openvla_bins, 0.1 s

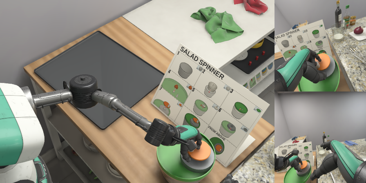R 180 243 837, 3 -19 98, 91 -40 -11, 96, tips 15 -12 123, 21 106 124, 4 106 125, -13 107 122, -28 104 102. L 186 202 1110, 28 75 60, -62 62 -49, 27, tips 15 -17 124, 16 -75 125, 6 -44 74, -10 -40 66, -21 -39 59. Base. Camera 2035, 1 -65 -76

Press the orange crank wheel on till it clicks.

128 128 128 128 128 128 255 128 128 128 128 128 128 128 128 128 128 128 128 128 128 128 128 123 123 130 130 126 73 128 128 128 128 128 128 128 128 128 128 128 128 128 128 128 128 128 128
